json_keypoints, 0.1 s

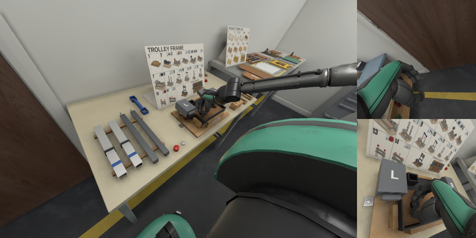R 389 -493 826, 0 1 -100, 85 -52 -1, 20, tips 15 31 124, 24 64 125, 7 67 125, -9 41 59, -21 40 53. L 391 498 929, 0 -1 -100, -90 -44 0, 31, tips 15 -24 125, 24 -70 125, 6 -70 125, -10 -40 66, -21 -39 60. Base. Head -42 34. Camera 170 -58 1199, 46 -55 -69, -65 -74 16
{"right": {"points": [389.5, -493.5, 945.6, 372.5, -482.2, 825.7, 406.3, -503.0, 825.5], "thumb": [14.5, 30.8, 124.1], "index": [24.3, 64.0, 125.4], "middle": [6.6, 66.8, 125.4], "ring": [-9.5, 40.8, 59.0], "little": [-21.3, 40.0, 53.3]}, "left": {"points": [391.6, 498.5, 1048.6, 368.4, 486.5, 928.7, 414.1, 509.2, 928.5], "thumb": [15.3, -23.8, 124.5], "index": [23.7, -69.8, 125.1], "middle": [6.0, -69.8, 124.9], "ring": [-9.5, -40.3, 66.3], "little": [-21.4, -38.6, 60.1]}, "base": [0.0, 0.0, 0.000], "head": [-0.733, 0.596]}

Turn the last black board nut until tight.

{"right": {"points": [389.6, -493.5, 945.3, 376.6, -477.9, 825.3, 404.2, -508.7, 825.4], "thumb": [12.5, 29.8, 124.1], "index": [24.3, 66.0, 125.4], "middle": [6.6, 67.8, 125.4], "ring": [-9.5, 40.4, 59.9], "little": [-21.1, 39.6, 54.3]}, "left": {"points": [391.6, 497.7, 1048.9, 368.5, 485.8, 929.0, 414.0, 508.5, 928.8], "thumb": [15.4, -23.5, 124.6], "index": [23.7, -70.5, 124.8], "middle": [6.4, -69.9, 124.9], "ring": [-9.5, -40.3, 66.5], "little": [-21.1, -38.6, 59.8]}, "base": [-0.1, 0.0, 0.000]}
